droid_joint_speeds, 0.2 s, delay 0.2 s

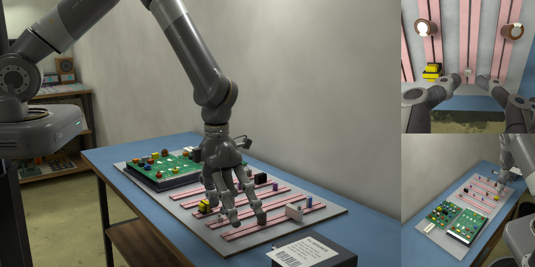R joints -21 44 -35 111 30 43 6, 562 -69 869, 1 -1 -100, 55 -84 1, 22, tips 0 -24 176, 30 125 157, 0 22 178, -30 116 164. Torso joints 801. Base. Camera 580 -985 1301, -6 96 -27, 100 5 -3

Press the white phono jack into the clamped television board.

[0.05, 0.11, 0.04, -0.02, 0.17, -0.06, 0.14, 0.85, 0.000, 0.000, 0.000, 0.000, 0.000, 0.000, 0.000, 0.000, 0.000, 0.000, 0.000, 0.000, 0.000, 0.000, 0.000, 0.00]
